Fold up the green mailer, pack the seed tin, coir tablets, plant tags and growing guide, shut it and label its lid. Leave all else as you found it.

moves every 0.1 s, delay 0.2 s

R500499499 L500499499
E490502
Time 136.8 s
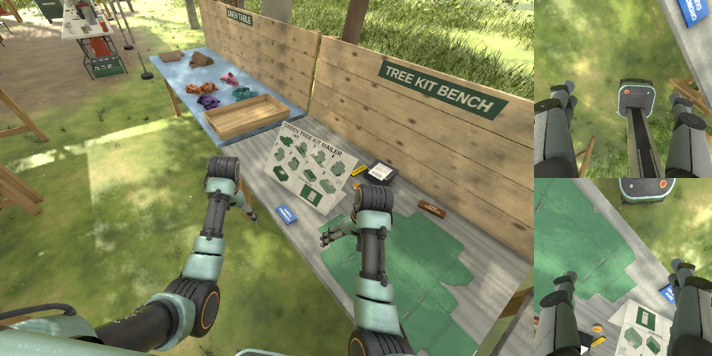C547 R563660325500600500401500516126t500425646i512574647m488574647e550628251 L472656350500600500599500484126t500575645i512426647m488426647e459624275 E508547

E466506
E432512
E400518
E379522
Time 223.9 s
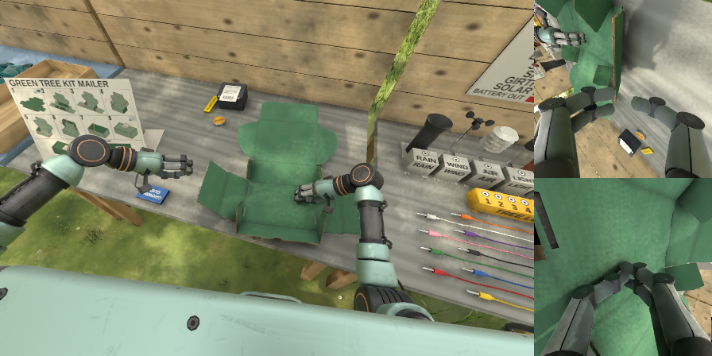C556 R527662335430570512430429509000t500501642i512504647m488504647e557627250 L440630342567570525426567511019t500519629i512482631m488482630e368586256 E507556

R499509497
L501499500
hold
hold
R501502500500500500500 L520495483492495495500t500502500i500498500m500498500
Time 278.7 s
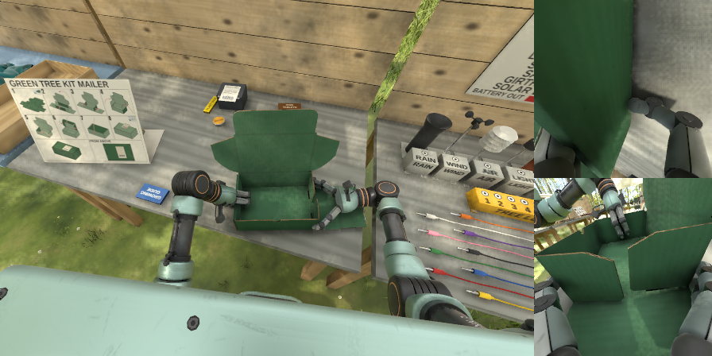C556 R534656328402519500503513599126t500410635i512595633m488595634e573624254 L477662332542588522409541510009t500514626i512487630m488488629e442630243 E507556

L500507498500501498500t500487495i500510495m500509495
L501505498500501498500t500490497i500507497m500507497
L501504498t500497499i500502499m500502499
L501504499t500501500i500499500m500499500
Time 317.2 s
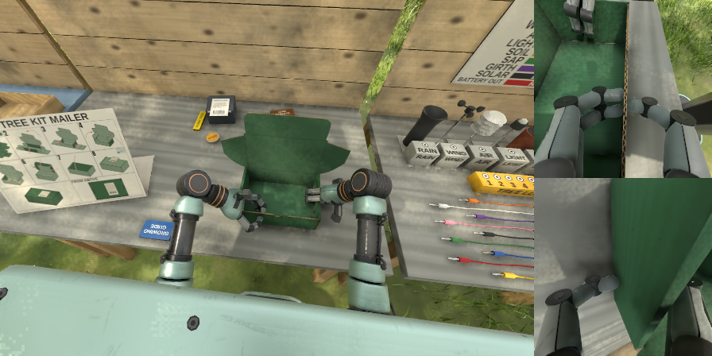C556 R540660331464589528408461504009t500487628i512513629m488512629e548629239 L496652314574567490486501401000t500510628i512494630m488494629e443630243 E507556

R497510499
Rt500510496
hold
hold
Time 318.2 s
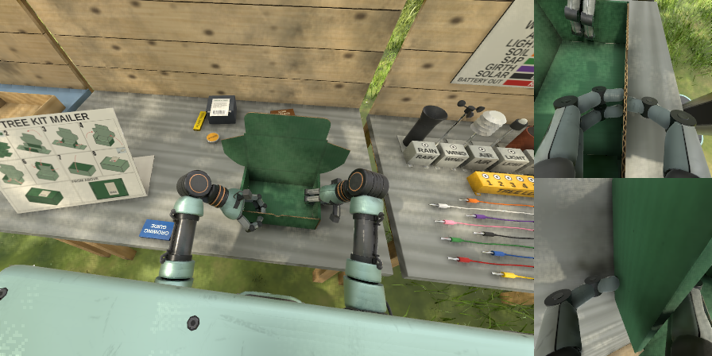C556 R539661332465589528407462504010t500486625i512513629m488513629e546629240 L496652315574566490486501401000t500510628i512495629m488494629e442630244 E507556

R498494501t500488504i500510501m500509502
R499492501t500489504i500508501m500508502
R500485501501500501500t500494503
R500476501502499502500t500499500
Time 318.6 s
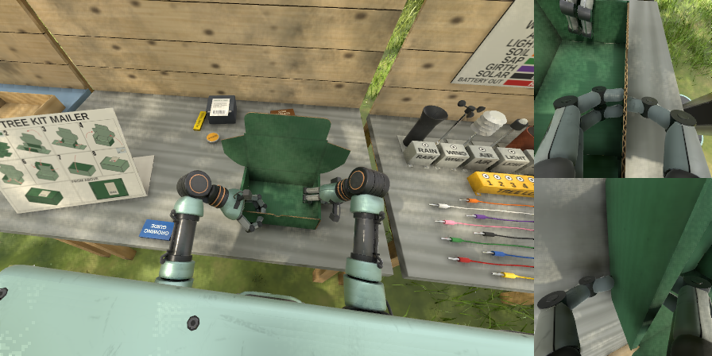C556 R538659331463589528408461503026t500478627i512521630m488521629e546628240 L496652315574566490486501401000t500510628i512494630m488494629e443630243 E507556

R501465500502499503500
R503457498503499505500t500509499i500496500m500496500
R515455495504498507500t500507500i500495500m500495500
R527460492503496509500m500495500
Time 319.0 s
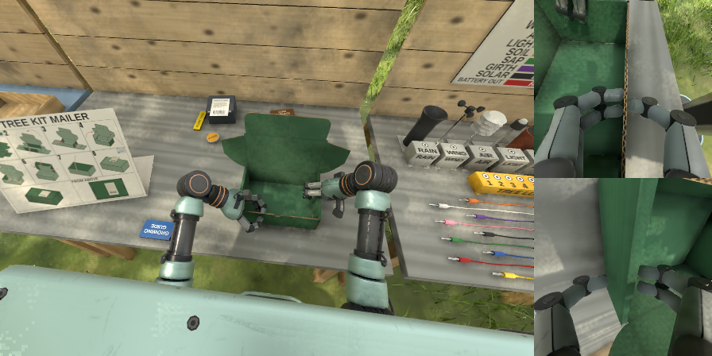C556 R538650332461587529409459502035t500473629i512525630m488525630e547628242 L496652315574566490486501401000t500510628i512494630m488494629e443630243 E507556

R536471498499493512500i500495500m500495500
R540482510494491514500t500501500i500495500m500495500
R543489523490492516500t500502500i500495500m500495500
R542489532488495517500t500503500i500495500m500495500
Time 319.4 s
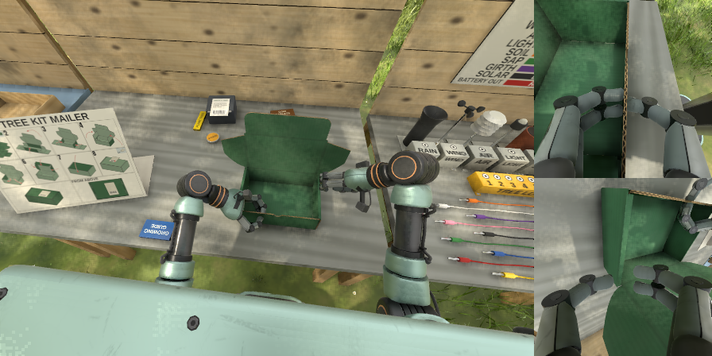C556 R547633330450581530414449495023t500480629i512520630m488520630e572627245 L496653315574566490486501401000t500510628i512494630m488494629e443630243 E507556

R535491539489499515500t500504500i500495500m500495500
R525495545491502512500t500504500i500495500m500495500
R509499544492504509500t500504500i500495500m500495500
R490501536493504506500t500504500i500495500m500495500
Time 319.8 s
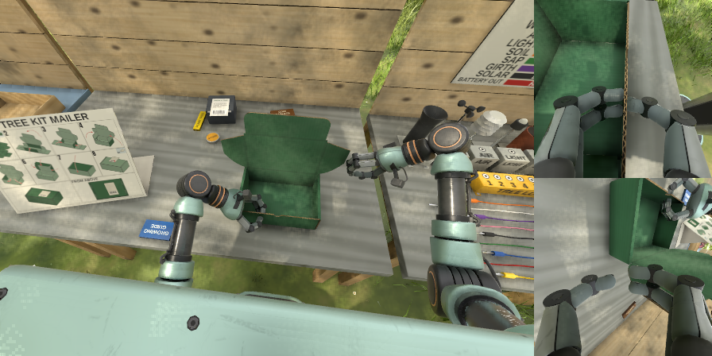C556 R564629341430570514429430498014t500483630i512514630m488514630e592614259 L496653314574567490486501401000t500510628i512494630m488494629e442630243 E507556

R474502522495503503500t500504500i500495500m500495500
R465502503499503501500t500504500i500495500m500495500
R467502484503504500500t500504500i500496500
R475502468506506501500t500505500
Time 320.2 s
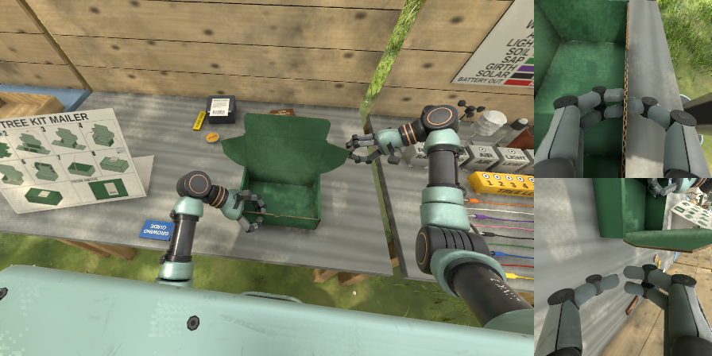C556 R563629355424564511437423509004t500487630i512508630m488508631e586607274 L496653314574566490486501401000t500510628i512495630m488494629e442630243 E507556

R479503460507509503500t500505500
R474503460508511504500t500502498i500498499m500497499
R465504467509512505500t500507495i500494497m500493497
R457504478510512507500t500509493i500493496m500492495
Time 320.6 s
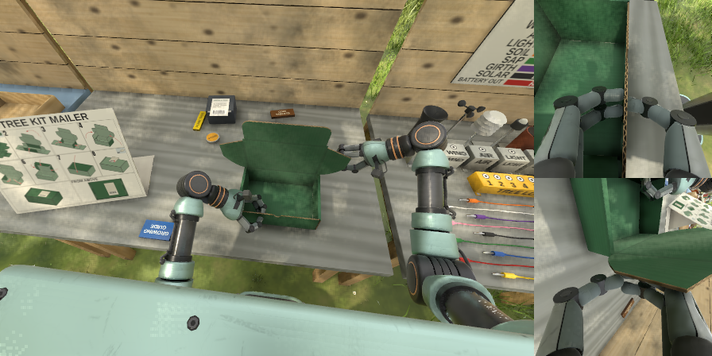C556 R552629345425562522438422509000t500493630i512504630m488505631e584618258 L496653314574566490486501401000t500510628i512495629m488494629e442630243 E507556

R452505492510512508500t500505497i500499500m500496498 L500508501
R449511505509513508500t500500501i500503503m500501500
R453513514508513507500t500499501i500504504m500501501
R466513516506510505500
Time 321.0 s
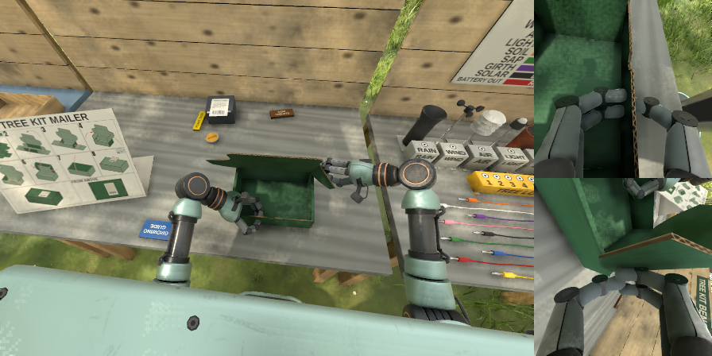C556 R538629338425550543448415507000t500495628i512499626m488501629e575627239 L493655313573568489486500401000t500512628i512497628m488496628e440630243 E507556

R479511515504506503500t500498501i500503503
R486510513503504501500
R489508511502504501500i500503503
R492507508
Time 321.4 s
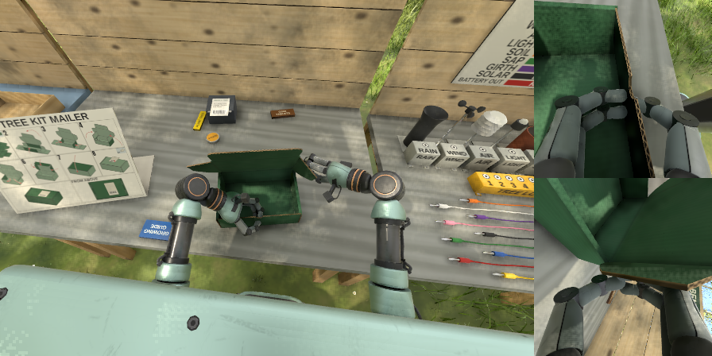C556 R527630346428539557457410507000t500494628i512501627m488503630e559629237 L494655313573567489486499401000t500513629i512496628m488498626e441630242 E507556

R494506504501502500500
R495505501
Lt500483489
Ri500501502
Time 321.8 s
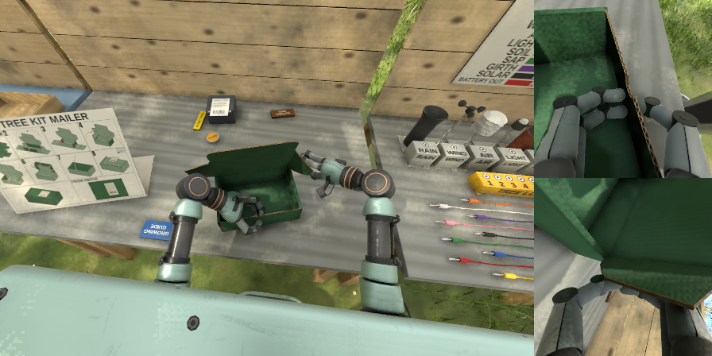C556 R525632350429537560458409507000t500493628i512502628m488502630e555629238 L495655313574567490487499401000t500513630i512494628m488499627e441630242 E507556

R497503498t500501500
Ri500500502
R498503497
R499502494500499499500
R503500485499497497500
R508496471498495495500
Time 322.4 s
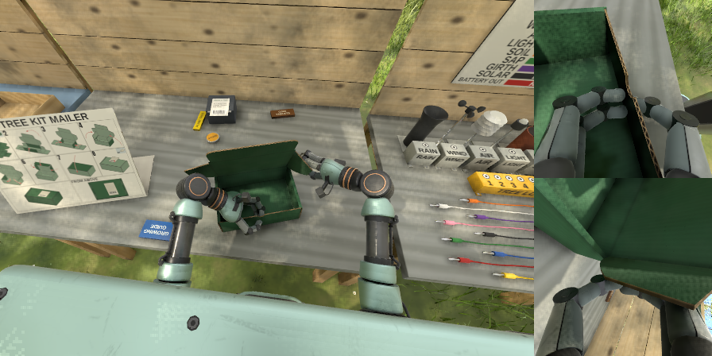C556 R525632350429536561459409506000t500493629i512502628m488503630e555629238 L495655313574567490487499401000t500513630i512494628m488499627e441630242 E507556

R515493458496493493500
R521492447493491491500t500502499i500495498m500499499
R529493445491488489500t500508495i500489494m500494496
R538495453488485487500t500510493i500488493m500492495 Lt500481487i500506496m500509496
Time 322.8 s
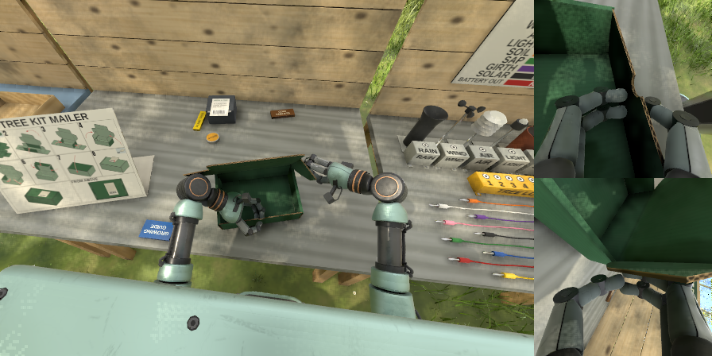C556 R529628341428541556454411506000t500493629i512507632m488503630e562630234 L495655313573567489486499401000t500514630i512497628m488497627e442630241 E507556

R540494468489485487500t500505497i500495498m500496498
R527496484493490491500t500500501i500500501m500499500 Lm500513492
Rt500498501i500501501m500502501
Rt500498501i500502501 Lt500485488
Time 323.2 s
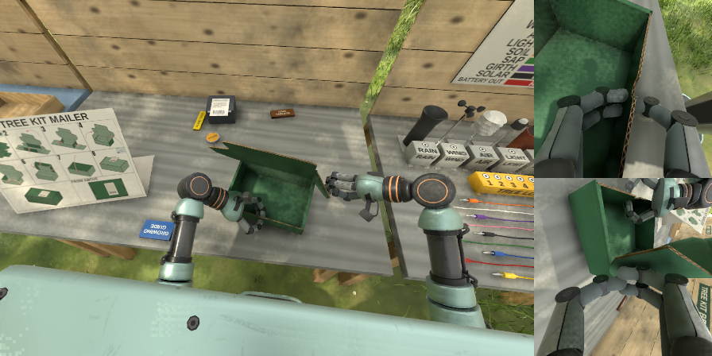C556 R542625322428560535439421509000t500496627i512501629m488501629e589623229 L495655314574567490486501401000t500512631i512498628m488493630e442630242 E507556

Ri500501500
R500499499t500501500
Ri500499500 L500500499
Rm500499500 L504500499500499499500
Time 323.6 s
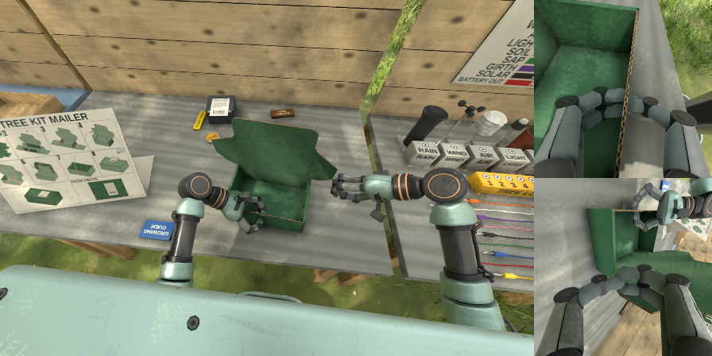C556 R545625320429563531436423509000t500493629i512503630m488503630e592621230 L496655314574567489486500401000t500511630i512496629m488495629e443630242 E507556

L509500498500499498500
L513500497500499497500
L514499497500499496500
L512501497499499496500
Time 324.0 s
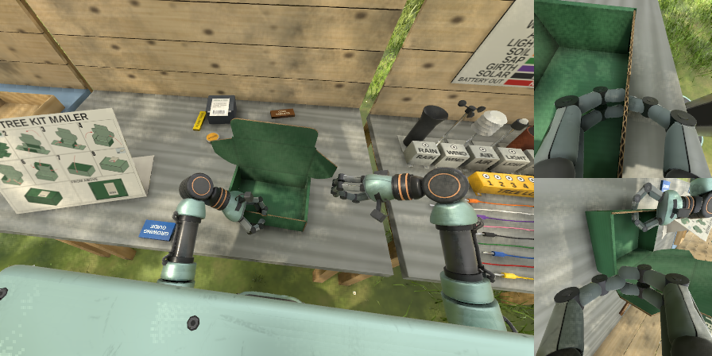C556 R545625320429563531436423509000t500494629i512503630m488503630e593621230 L497655313575566490486500401000t500511630i512496629m488495628e444630242 E507556

L510503498t500486490i500510495
L505507498500500498500
L503511498
L501513498m500508496
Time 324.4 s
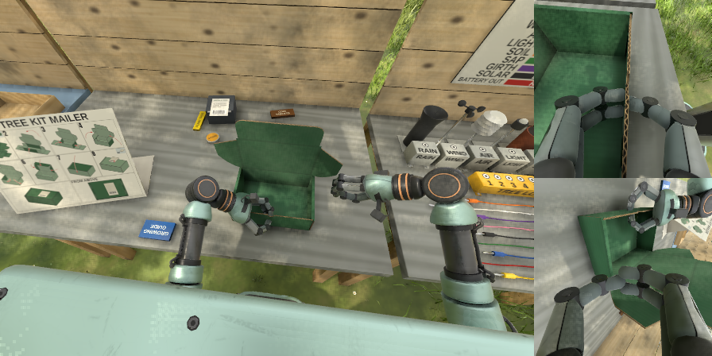C556 R545625320429563531436423509000t500494629i512503630m488503630e592621230 L502655313577563490488500401000t500511630i512496629m488496628e448629240 E507556

hold
hold
hold
hold
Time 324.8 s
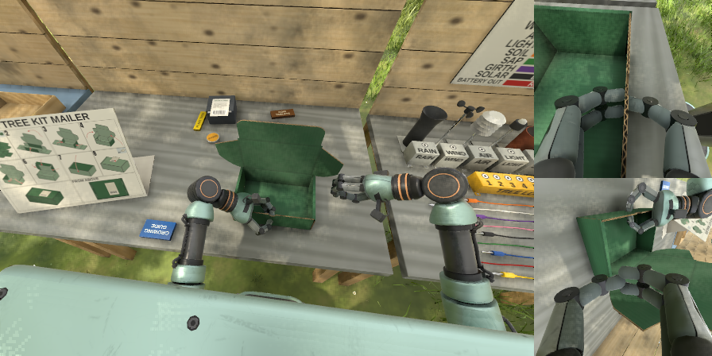C556 R545625321429563532436423509000t500494629i512503630m488503630e592622231 L503655314577563491487501401000t500511629i512496629m488496628e449629241 E507556

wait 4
R519507516495496501500
R537513531491493502500
R542512545493494502500
R531508549497496502500
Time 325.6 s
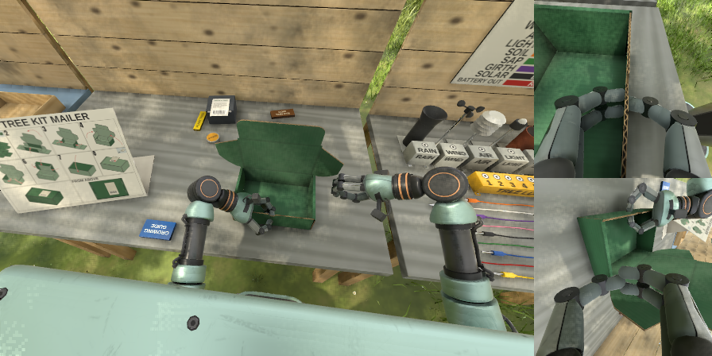C556 R548626322428563529436423509000t500494629i512503630m488503630e594621234 L503655314577563491488501401000t500511629i512496629m488495628e450629242 E507556

R508503545499498501500
R488500535
R473500520501501500500
R468501503503503500500
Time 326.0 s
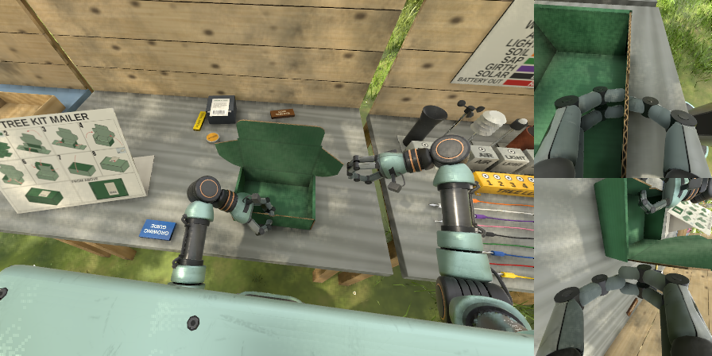C556 R560630340424562519439422510000t500494629i512503630m488503630e592617254 L503655314577563491488501401000t500511629i512496629m488496628e449629241 E507556

R467504486505506501500
R468505474506508502500
R465506471507509504500m500500499
R463505476508510504500i500501500
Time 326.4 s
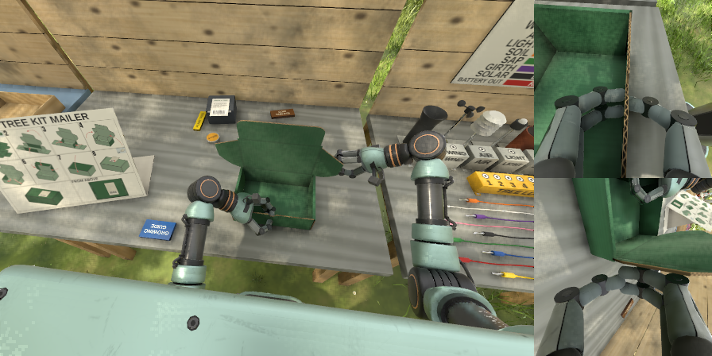C556 R549630343425561524439421509000t500494629i512503630m488503630e583621254 L503655313577563491488501401000t500511629i512496629m488496628e450629241 E507556

R475503487505507503500i500501500
R489501496502503501500
hold
hold
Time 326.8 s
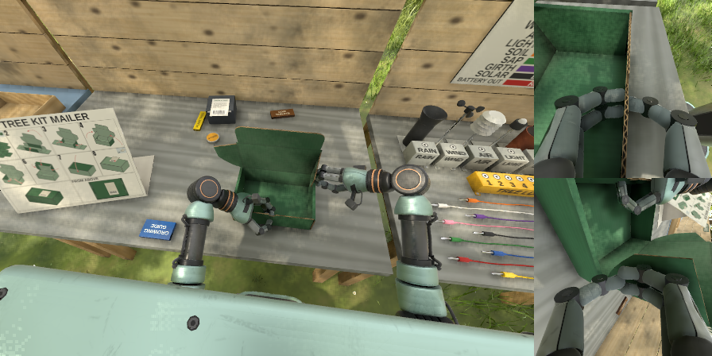C556 R536632334426555539444418509000t500494629i512502630m488503630e573628237 L503655314577563491488502401000t500511629i512496629m488495628e450629241 E507556

hold
hold
R499501501
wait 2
R499501501
hold
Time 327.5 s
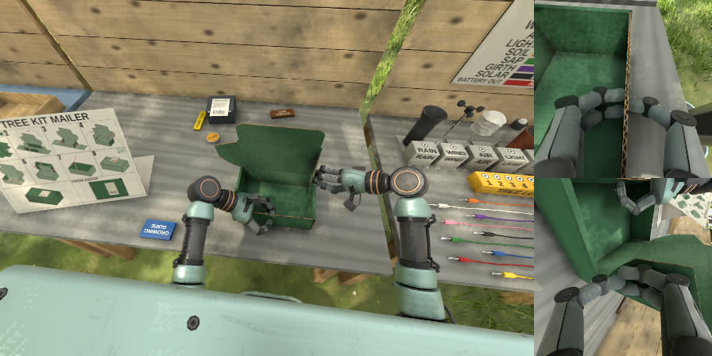C556 R536632334426554539444417509000t500494629i512503630m488503630e573628237 L503655314577563491488501401000t500511629i512496629m488496628e450629241 E507556

hold
R481503503504505503500
R465505506507511507500
R462504513508513508500
R470502521507512507500
R482501524505508505500
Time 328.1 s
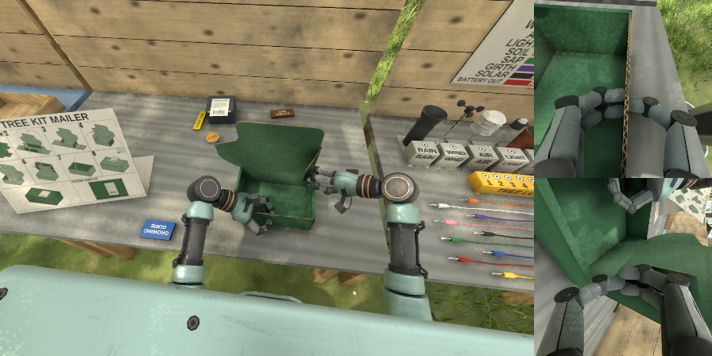C556 R529633335426549547449415508000t500494629i512503630m488502629e563630233 L503655314577563491488501401000t500511629i512496629m488496628e449629241 E507556

R492500521503505503500
R497500517502503502500
R497499514502503502500
R498500510
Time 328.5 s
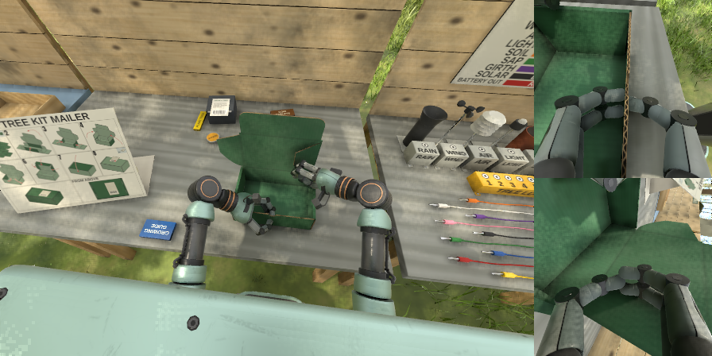C556 R521633343430539559456410507000t500494629i512503630m488503629e549630233 L503655314577563491488501401000t500511629i512496629m488496628e450629241 E507556

R499500507
hold
R499500503
hold
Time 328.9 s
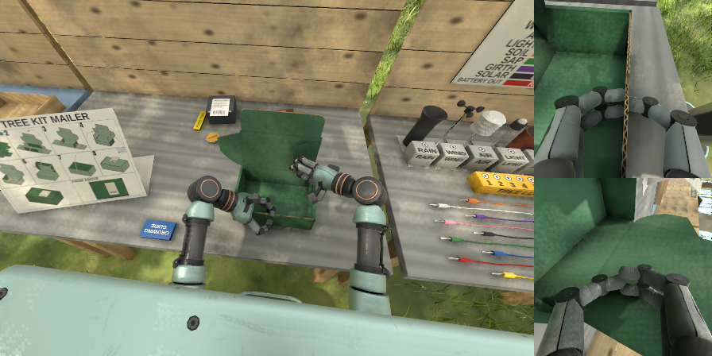C556 R521633347431537562458409506000t500494629i512503630m488503629e548629235 L503655314577563491488501401000t500511629i512496629m488495628e450629241 E507556

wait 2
R500501501
R501500499
R503498494499499499500
R509494482497497497500
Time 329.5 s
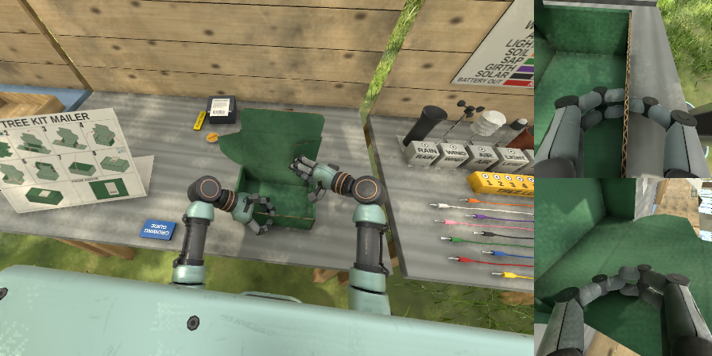C556 R520633348431537562458409507000t500494629i512503630m488503629e548629236 L503655314577563491488501401000t500511629i512496629m488496628e450629241 E507556

R515490470496494495500
R522487459494491492500
R529485454492489490500
R537487458489486488500
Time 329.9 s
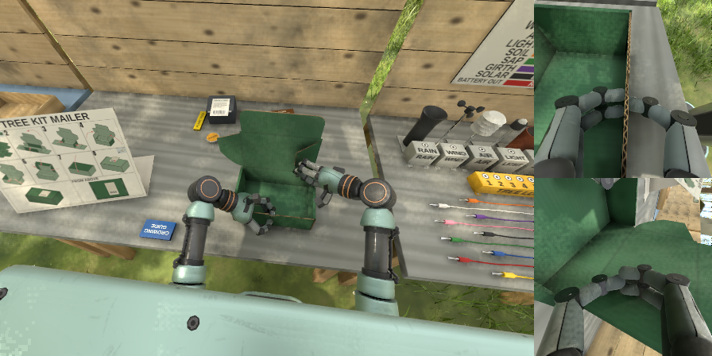C556 R524631340430541558455411508000t500494629i512503630m488503630e553630232 L503655314577563491488501401000t500511629i512496629m488495628e450629241 E507556

R543491467487485487500
R533495481490489491500
R514498493495495496500
hold
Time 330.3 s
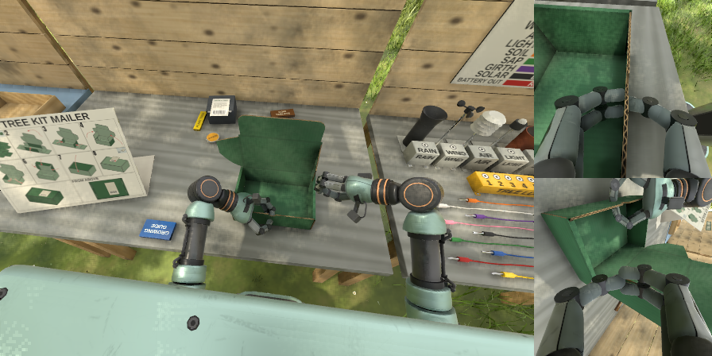C556 R537626323429559539439421510000t500494629i512503630m488503630e580627230 L503655314577563491488501401000t500511629i512496629m488495628e450629241 E507556

R499500501
hold
hold
R494504497490506505500
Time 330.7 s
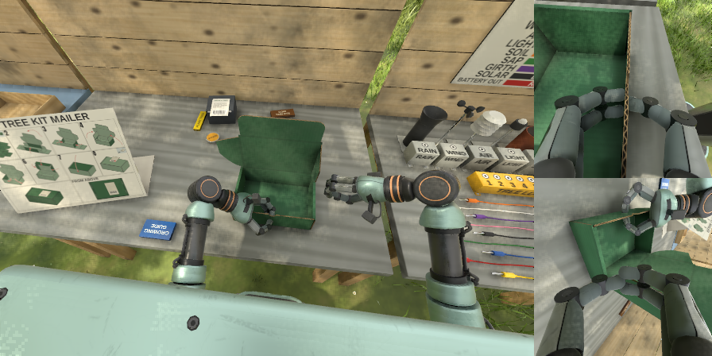C556 R541625320430563533436424511000t500494629i512503630m488503630e586624231 L503655314577563491488501401000t500511629i512496629m488495628e450629241 E507556

R488507494480512509500t500495500i500505500m500505501
R485508492475516510500t500488502i500511500m500512501
R486507492475516510500t500484501i500516500m500516500
R486507491474516510500t500487501i500515500m500514500
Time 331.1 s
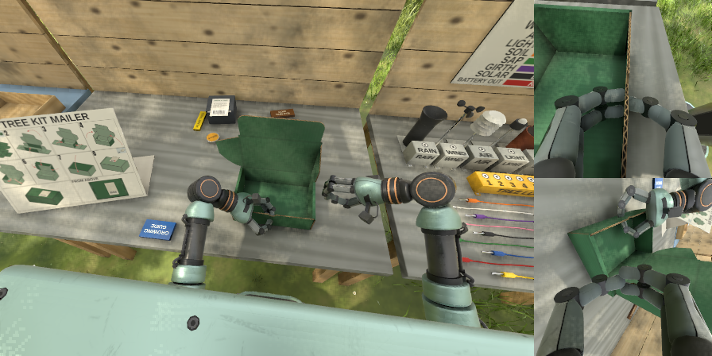C556 R539627319428562530443422526000t500493629i512504630m488504630e583626230 L503655314577563491488501401000t500511629i512496629m488495628e450629241 E507556

R486507491474516510500
R485506492474516509500
R485506492474515509500
R485506492474515509500t500500499
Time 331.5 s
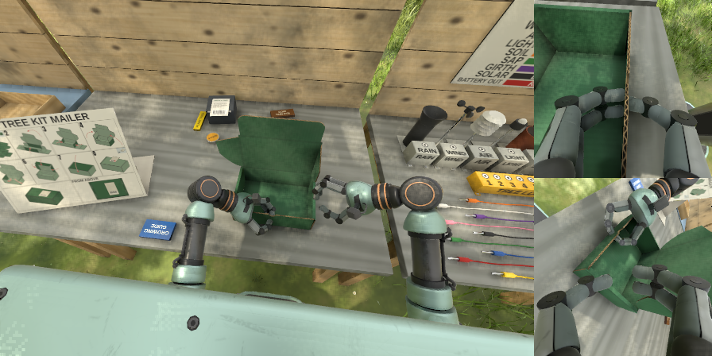C556 R533630315425561525465431564026t500477630i512520630m488520630e575628229 L503655314577563491488501401000t500511629i512496629m488495628e450629241 E507556

R484507494474515508500
R482508497474514508500
R480510500473514509500
R477512502474514509500
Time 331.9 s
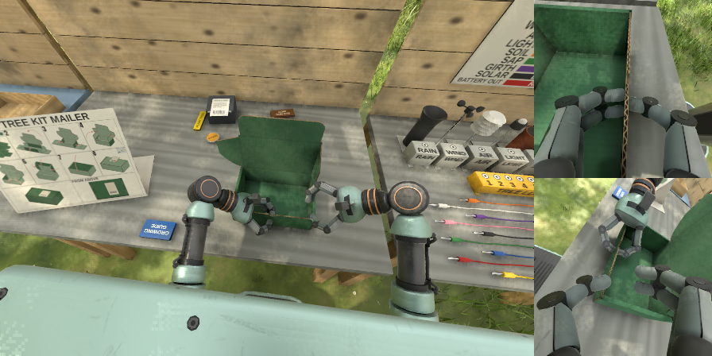C556 R526632311422559520490457590029t500476629i512522630m488522630e566630228 L503655314577563491488501401000t500511629i512496629m488495628e450629241 E507556

R476514503477512509500
R478519503484508506500
R482523502492504503500
R487525502
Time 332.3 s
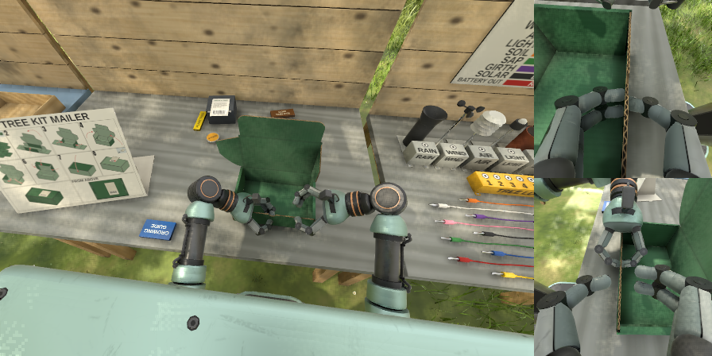C556 R517637311417554514512492599029t500476629i512522630m488522630e554630229 L503655314577563491488501401000t500511629i512496629m488495628e450629241 E507556

R492525502499500500500t500505500i500496500m500496500
R496522502m500495500
R497518502t500505500i500496500
R499511501i500496500m500495500
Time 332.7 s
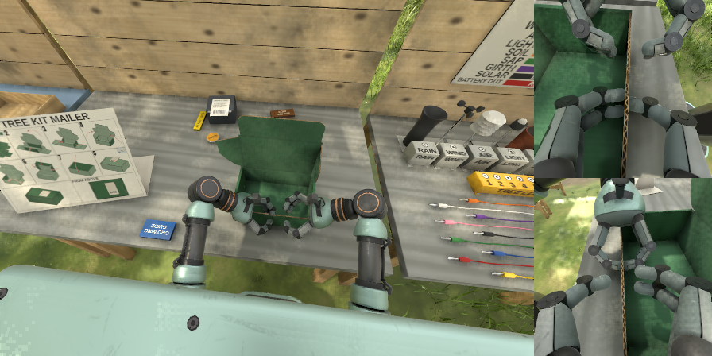C556 R511647312416553513515500599027t500478629i512522630m488521630e547630228 L503655314577563491488501401000t500511629i512496629m488495628e450629241 E507556

R500504501t500502500i500496500m500495500
Rt500502500i500496500m500495500
Rt500503500i500496500m500495500
Rt500504500i500496500m500495500
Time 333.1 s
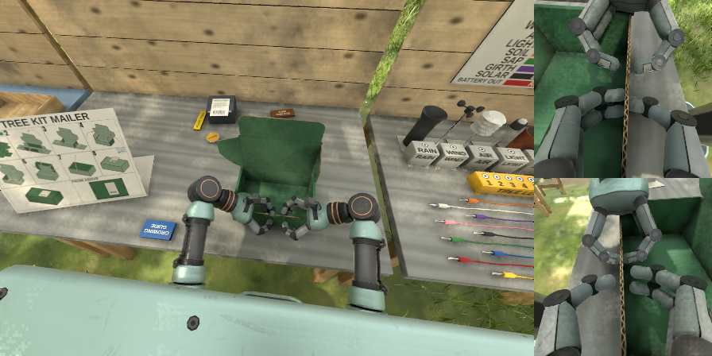C556 R511651312416553513515500599016t500482629i512516630m488515630e546630227 L503655314577563491488501401000t500511629i512496629m488495628e450629241 E507556

Rt500504500i500496500m500495500
Rt500504500i500496500m500495500
Rt500504500i500496500m500495500
Rt500504500i500496500m500499500
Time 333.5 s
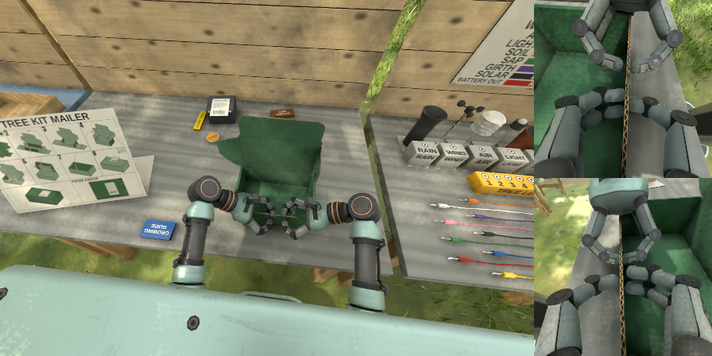C556 R511651312416553513515500599007t500486629i512512630m488509630e546630227 L503655314577563491488501401000t500511629i512496629m488495628e450629241 E507556

Rt500504500i500496501
Rt500500499i500498500m500499499
Rt500505497i500497498m500494497
R499501501t500510493i500493495m500490494
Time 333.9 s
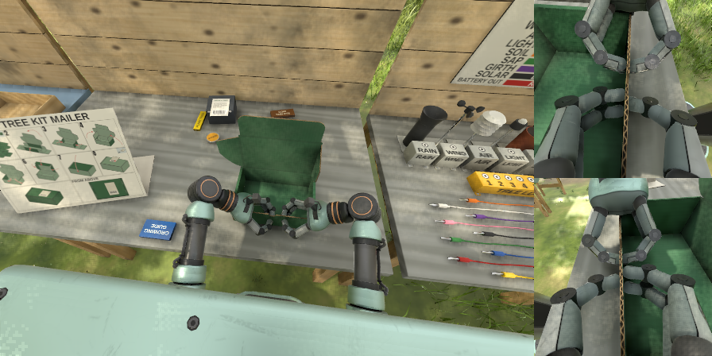C556 R511651312416553513515500599000t500490630i512507631m488507631e546630227 L503655314577563491488501401000t500511629i512496629m488495628e450629241 E507556

R500504501t500514490i500490493m500487492 L500509498
R500508501 L500505498t500489493i500508496m500506497
R500511501t500513491i500490494m500487493 L501502498t500496498i500503499m500502499
R501514500 L501500499t500501500i500499500m500499500
R501515500t500514491 L501500499t500503500i500498500m500498500
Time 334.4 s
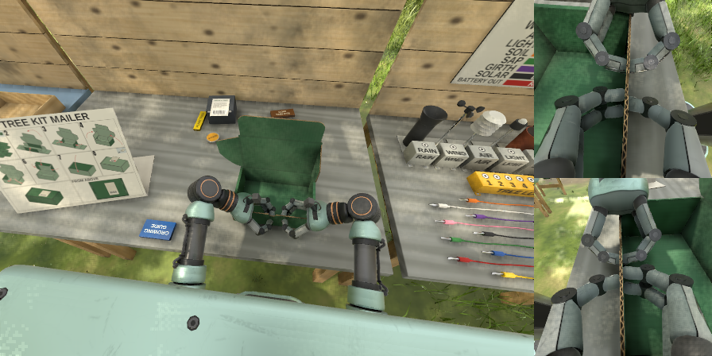C556 R510652312416552513515499599000t500491629i512506629m488506630e546630227 L503655314577564491488501401000t500510629i512496629m488495628e450629241 E507556

L501500499t500504499i500497499m500497499
Lt500505499i500497499m500497499
R500512500 Lt500511500i500487500m500487501
Lt500508501i500484501m500485502
